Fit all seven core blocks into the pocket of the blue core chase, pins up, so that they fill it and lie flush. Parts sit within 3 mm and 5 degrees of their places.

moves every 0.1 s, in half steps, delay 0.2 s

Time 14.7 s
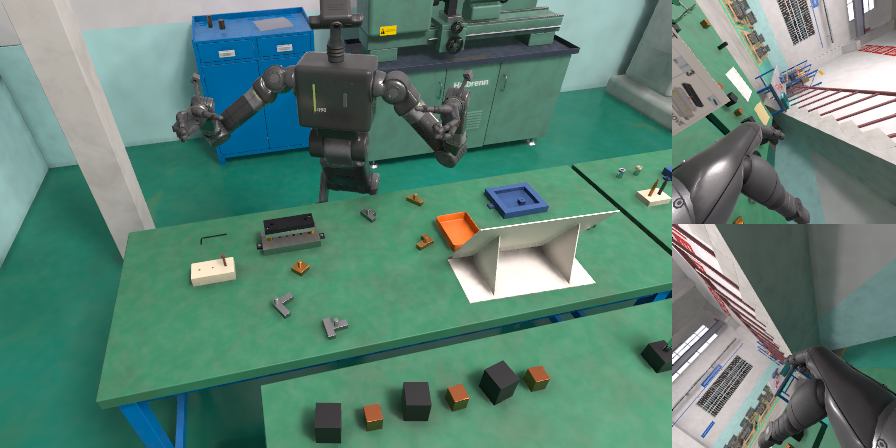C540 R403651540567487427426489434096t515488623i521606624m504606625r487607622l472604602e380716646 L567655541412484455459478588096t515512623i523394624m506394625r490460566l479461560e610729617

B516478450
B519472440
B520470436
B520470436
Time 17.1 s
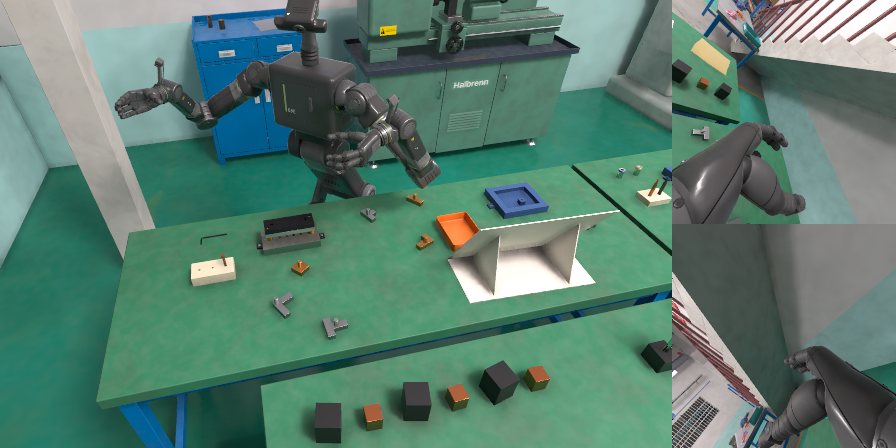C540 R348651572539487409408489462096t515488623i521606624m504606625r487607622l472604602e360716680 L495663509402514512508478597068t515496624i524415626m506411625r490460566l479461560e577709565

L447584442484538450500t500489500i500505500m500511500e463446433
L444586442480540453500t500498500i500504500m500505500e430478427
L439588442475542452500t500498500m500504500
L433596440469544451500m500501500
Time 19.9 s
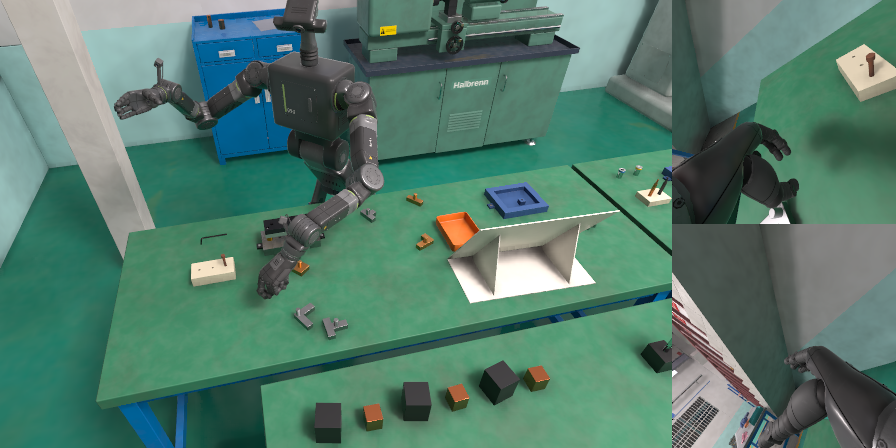C540 R347651571539487409408489462096t515488623i521606624m504606625r487607622l472604602e360716680 L455749465500600500584499555035t515478624i524428625m506428625r490460566l479461560e524705538

L565498462499460502500
L550498472500468500500
L533498480500478500500
Le508492498
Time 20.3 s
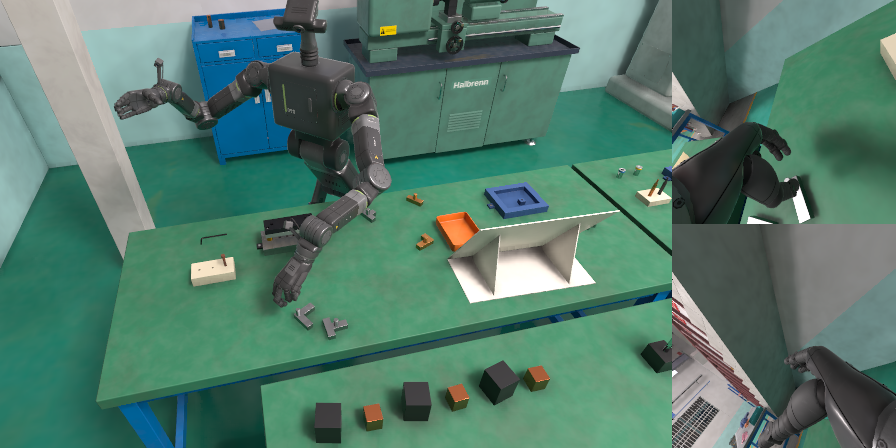C540 R347651571540487409408489462096t515488623i521606624m504606625r487607622l472604602e360716680 L467749457499600500567500574035t515478624i524428625m506428625r490460566l479461560e530705538

L505498499
hold
hold
hold
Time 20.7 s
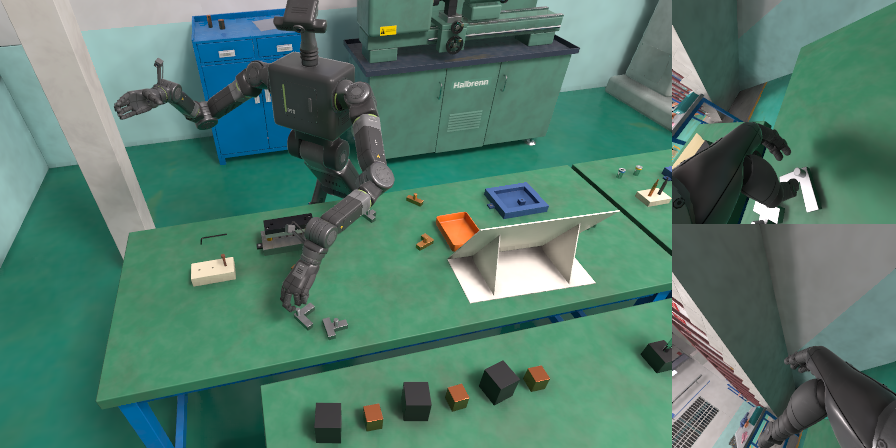C540 R347651571539487409408489462096t515488623i521606624m504606625r487607622l472604602e360716680 L470749456500600500562500579035t515478624i524428625m506428625r490460566l479461560e531704538

hold
hold
L501494503
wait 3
L502510501t500497500i500503500m500502500
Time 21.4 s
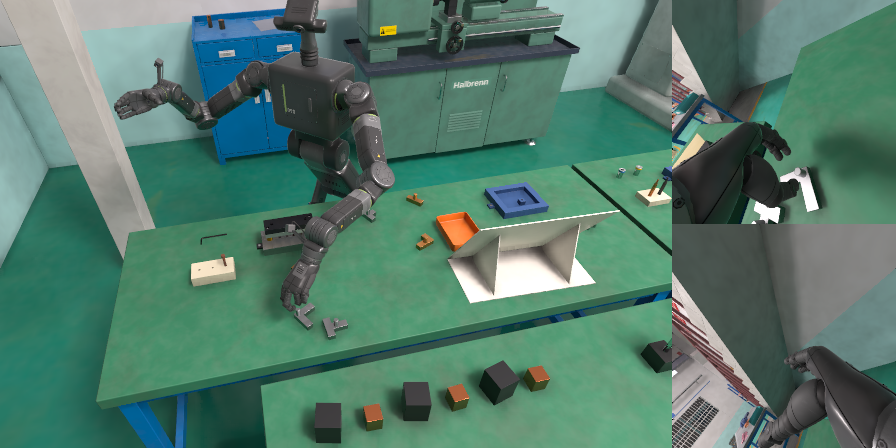C540 R347651571539487409408489462096t515488623i521606624m504606625r487607622l472604602e360716680 L470749456500600500562500579035t515478624i524428625m506428625r490460566l479461560e531704538

L502524501498500499500t500495500i500505500m500504500
L502534501i500505500m500504500
L502536501t500496500i500505500m500504500
L501536503t500496500i500505500m500504500
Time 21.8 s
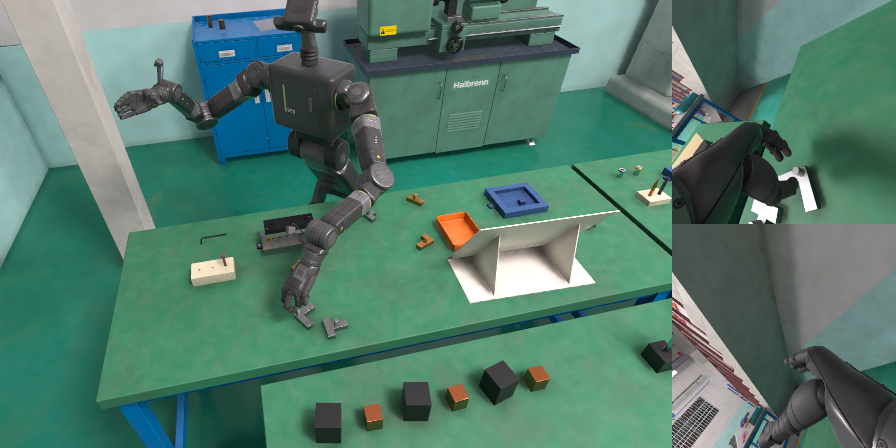C540 R347651571539487409408489462096t515488623i521606624m504606625r487607622l472604602e360716680 L470753455500600500562500579027t515474624i524433625m506431625r490460566l479461560e530705538

L501532503t500496500i500505500m500504500
L499522502t500496500i500505500m500504500
L502512501t500496500i500505500m500504500
L502504501t500496500i500506500m500504500
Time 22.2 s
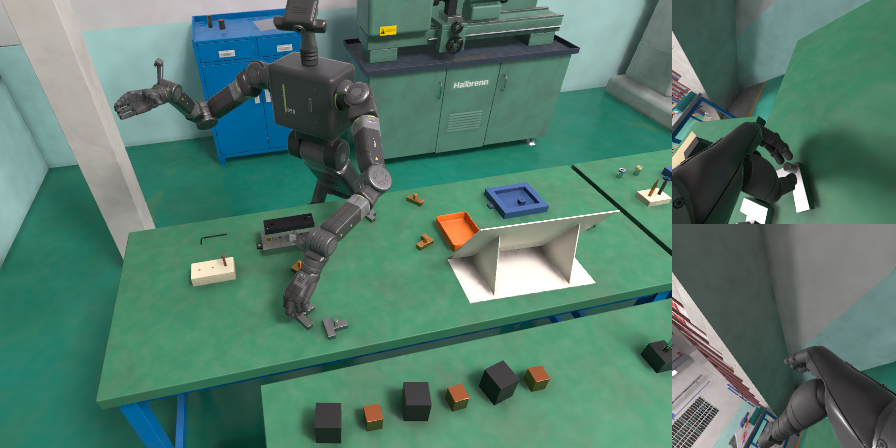C540 R347651571539487409408489462096t515488623i521606624m504606625r487607622l472604602e360716680 L470759456500600500562500579017t515469624i524439626m506436625r490460566l479461560e529707539

Lt500496500i500506500m500504500
Lt499496500i500506499m500504500
Lt499496500i500500499m500504500
Lt500501500m500505500
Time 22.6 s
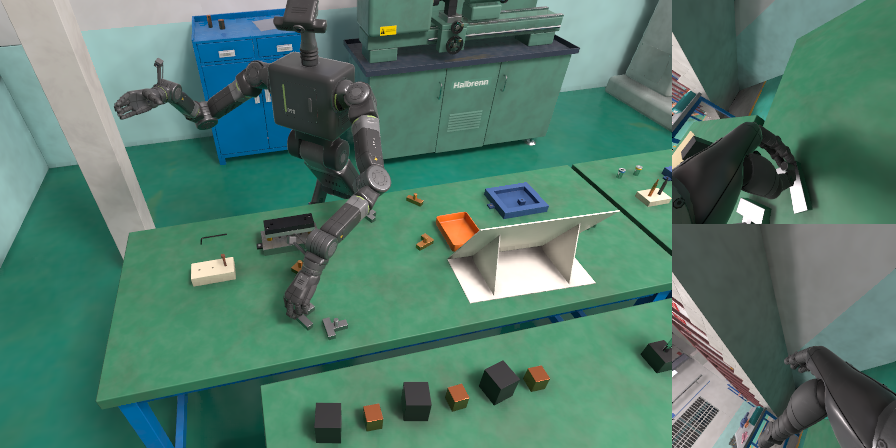C540 R347651571539487409408489462096t515488623i521606624m504606625r487607622l472604602e360716680 L470760455500600500562500579008t515465625i524444626m506441625r490460566l479461560e528707539

Lt501491497i498506498m500503498r500500499l500500499
Lt502484494i498511497m500506496r500500497l500500497
Lt502482493i498511497m500506496l501500497
Lr500500497
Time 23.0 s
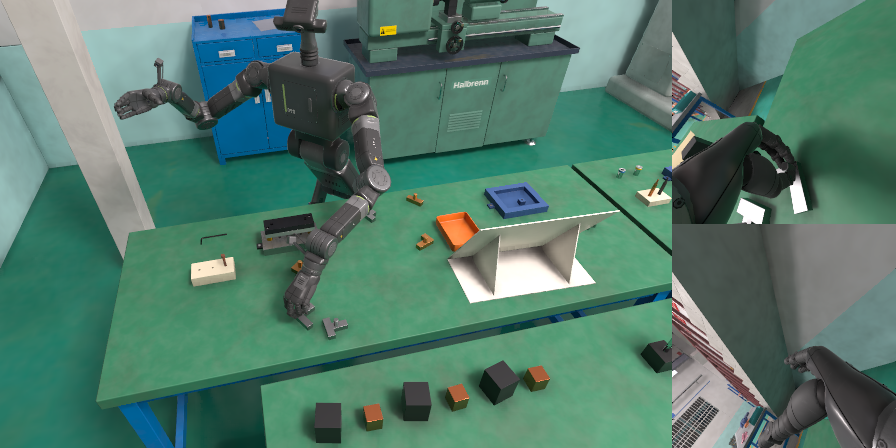C540 R347651571539487409408489462096t515488623i521606624m504606625r487607622l472604602e360716680 L470760455500600500562500579006t515464624i524445625m506443625r490460565l478461559e528707539

Lr500500497l501499498
Lt501484495l501500498
Ll501502498
Ll501502499
Lt502484494
hold
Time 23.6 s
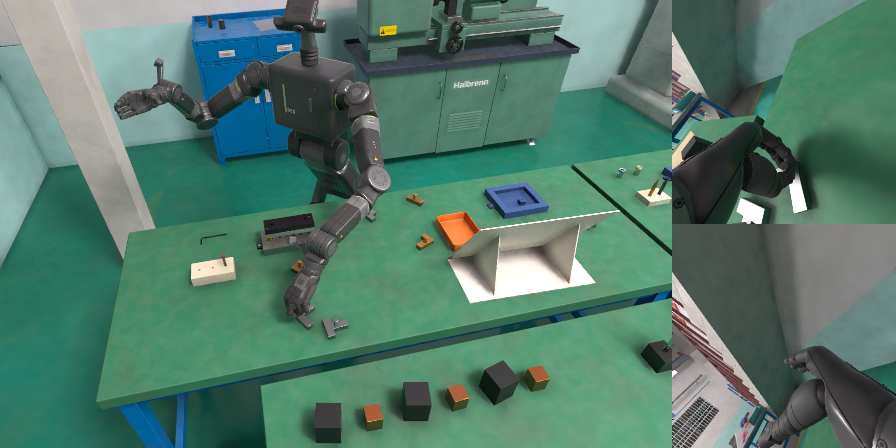C540 R347651571539487409408489462096t515488623i521606624m504606625r487607622l472604602e360716680 L470760456500600500562500579004t515463624i524446625m506442625r490460561l480461555e528707539

hold
Lm499507497
hold
hold
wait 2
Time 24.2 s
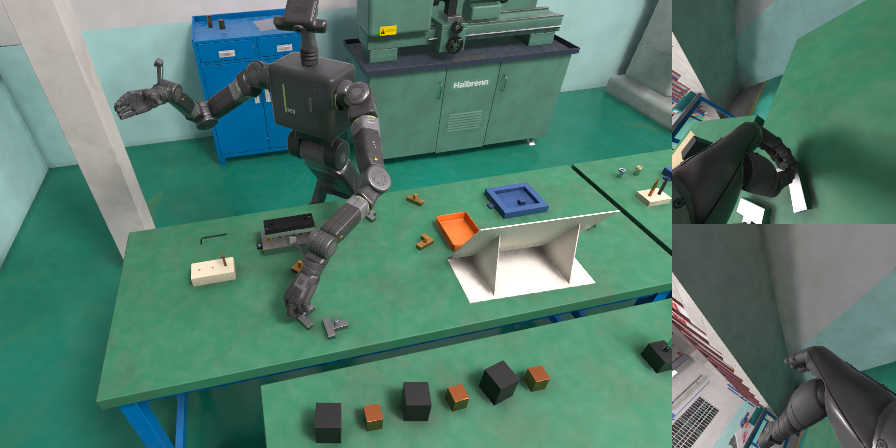C540 R347651571539487409408489462096t515488623i521606624m504606625r487607622l472604602e360716680 L470760455500600500562500579004t515463624i524446625m505442625r490460561l480462555e528707539

L501488503
L501474503
L500448500
L502424501
L499412502
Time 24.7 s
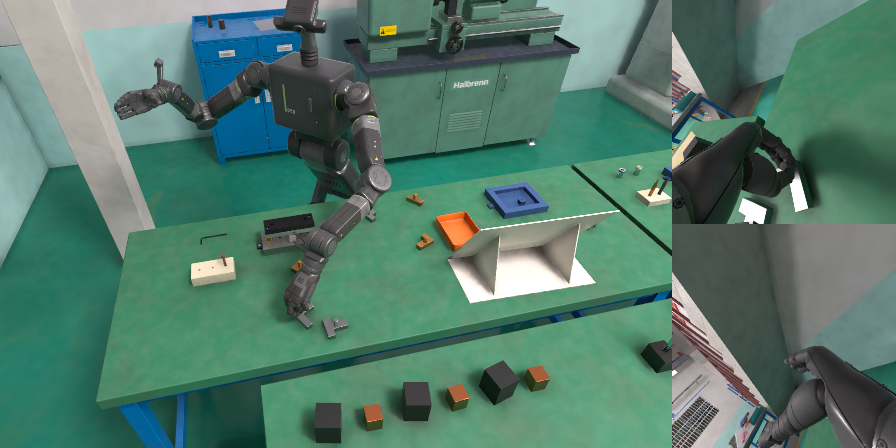C540 R347651571539487409408489462096t515488623i521606624m504606625r487607622l472604602e360716680 L470757455500600500562500579004t515463624i524446625m505442625r490460561l480462555e530706539

L501418503
L501448503
L501474503
hold
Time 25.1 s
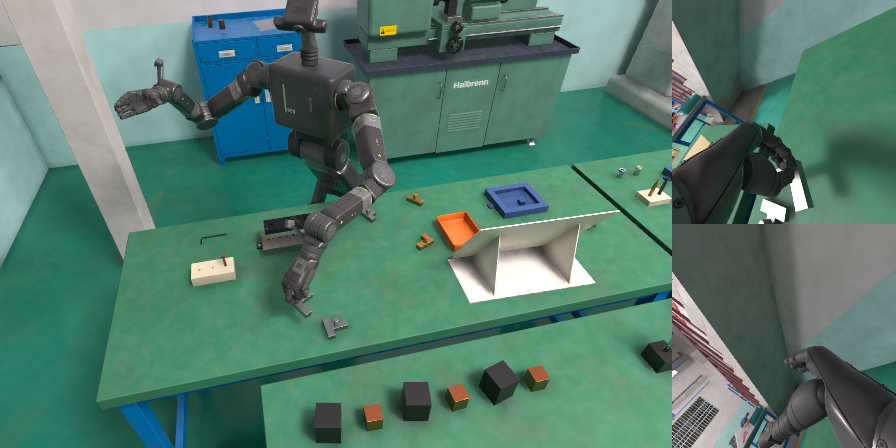C540 R347651571539487409408489462096t515488623i521606624m504606625r487607622l472604602e360716680 L470742455500600499562501579004t515463624i524446625m505442625r490460561l480462555e532702537

hold
hold
L510484511501492498500
L520470524501484498500
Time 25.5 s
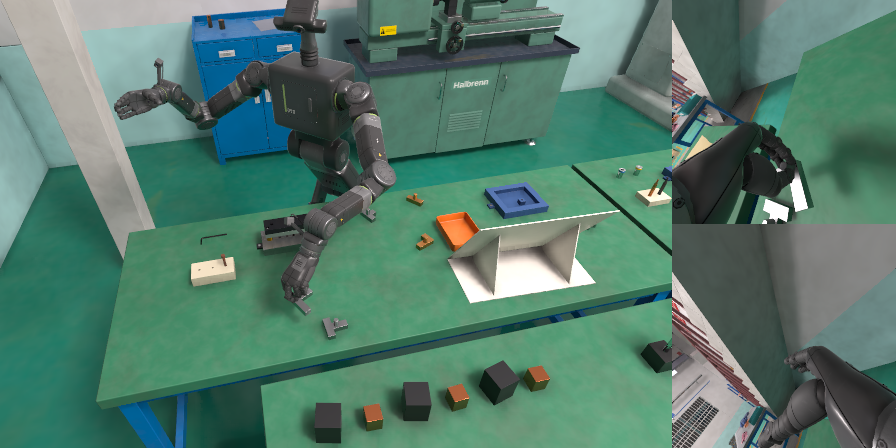C540 R347651571539487409408489462096t515488623i521606624m504606625r487607622l472604602e360716680 L470742456500600500562500579004t515463624i524446625m505442625r490460561l480462555e532702537

L539448547499470497500
L557432568498458496500
L573432587497446493500
L583446598498438492500
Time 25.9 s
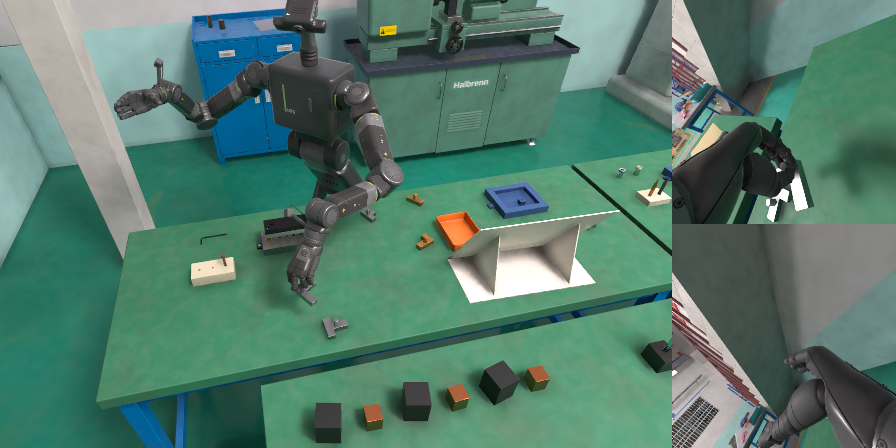C540 R347651571540487409408489462096t515488623i521606624m504606625r487607622l472604602e360716680 L477734463502600499546500589004t515463624i524446625m505442625r490460561l480462555e543702539

L587468603501432491500e577486528
L586484602502432492500
L581494594502438492500
L569496582502448492500
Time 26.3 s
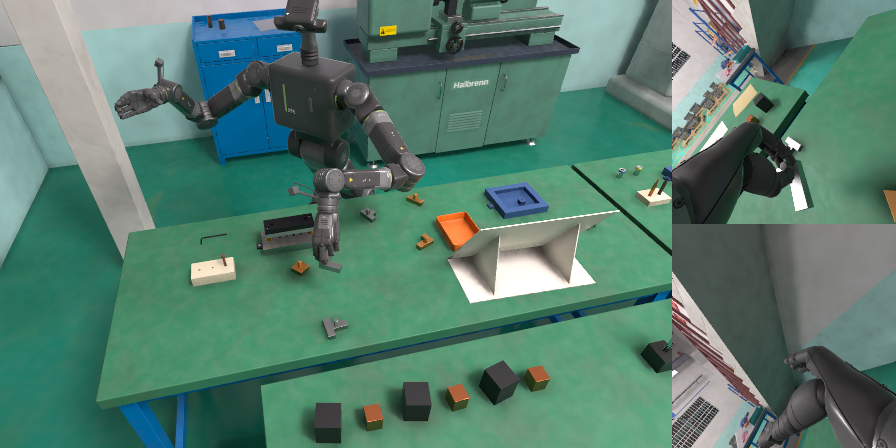C540 R348651571540487409408489462096t515488623i521606624m504606625r487607622l472604602e360716680 L494727482506600500505500600004t515463624i524446625m505442625r490460561l480462555e559700545

L551496559504462493500
L533496539503474495500
L517496518
hold
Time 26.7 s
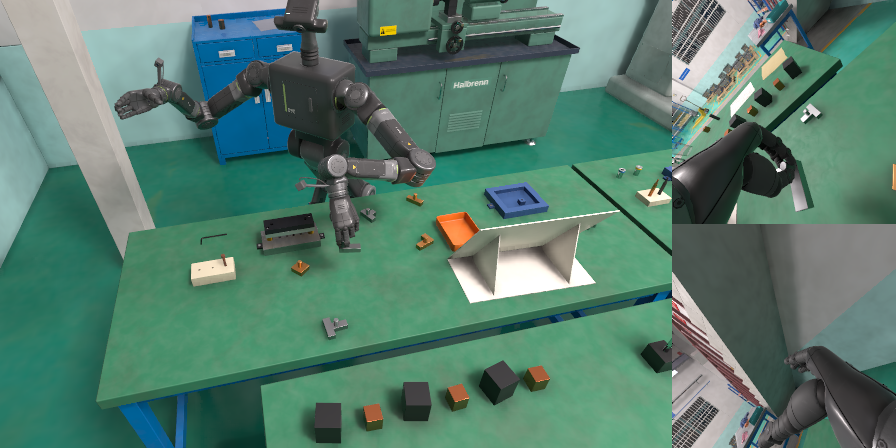C540 R348651571540487409408489462096t515488623i521606624m504606625r487607622l472604602e360716680 L505727495509600502477500597004t515463624i524446625m505442625r490460561l480462555e565699548

hold
hold
L499496502
hold
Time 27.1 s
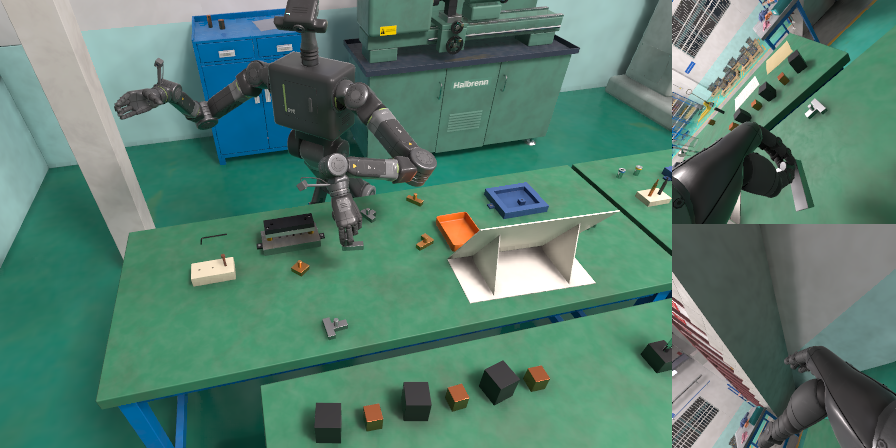C540 R348651571539487409408489462096t515488623i521606624m504606625r487607622l472604602e360716680 L505727496510599503475499597004t515463624i524446625m505442625r490460561l480462555e565699548

hold
L498496503
hold
hold
hold
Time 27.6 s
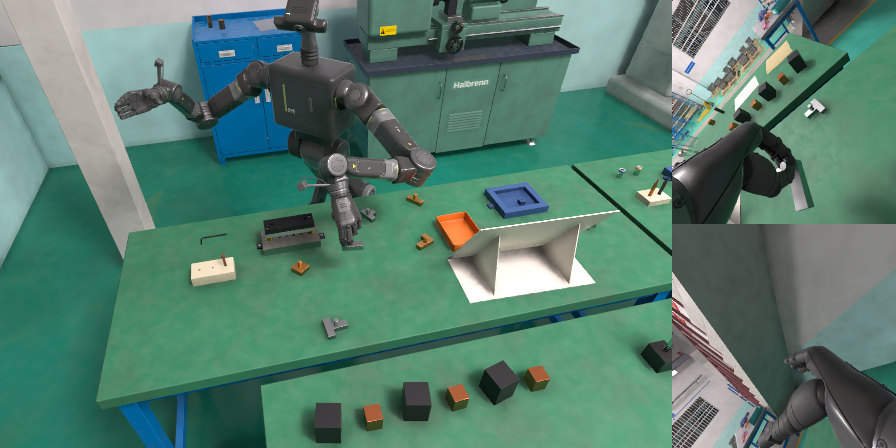C540 R348651571539487409408489462096t515488623i521606624m504606625r487607622l472604602e360716680 L505727496510599503475499597004t515463624i524446625m505442625r490460561l480462555e565699548

B500500501
B496502509
B489506524
L505496503 B481510540
